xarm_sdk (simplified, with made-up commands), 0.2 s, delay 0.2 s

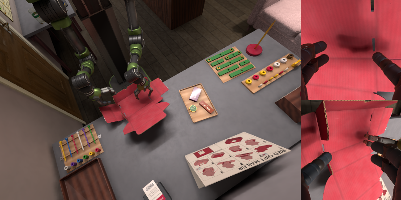R 482 -203 941, 16 61 -77, -23 79 58, 63, tips 0 -40 146, 12 40 147, -12 40 147. L 542 -2 841, 12 -24 -96, 21 96 -21, 72, tips 0 44 146, 12 -46 147, -12 -43 147. Base. Camera 1036 -100 1813, -41 11 -91, 49 86 -11
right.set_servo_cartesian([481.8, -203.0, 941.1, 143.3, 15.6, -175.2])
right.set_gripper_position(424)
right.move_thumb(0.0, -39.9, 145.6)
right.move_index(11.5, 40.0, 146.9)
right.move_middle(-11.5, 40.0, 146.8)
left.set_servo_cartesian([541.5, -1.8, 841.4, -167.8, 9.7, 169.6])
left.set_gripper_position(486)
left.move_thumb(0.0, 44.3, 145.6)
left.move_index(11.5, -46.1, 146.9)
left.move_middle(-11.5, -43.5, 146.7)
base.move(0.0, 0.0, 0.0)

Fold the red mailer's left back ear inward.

right.set_servo_cartesian([541.9, -143.0, 899.5, 163.1, 11.6, -170.6])
right.set_gripper_position(433)
right.move_thumb(0.0, -41.0, 145.6)
right.move_index(11.5, 40.3, 146.3)
right.move_middle(-11.5, 40.2, 146.3)
left.set_servo_cartesian([539.5, 81.5, 854.9, -146.8, 13.8, 175.0])
left.set_gripper_position(298)
left.move_thumb(0.0, 31.4, 145.5)
left.move_index(11.5, -28.7, 146.8)
left.move_middle(-11.5, -28.6, 146.7)
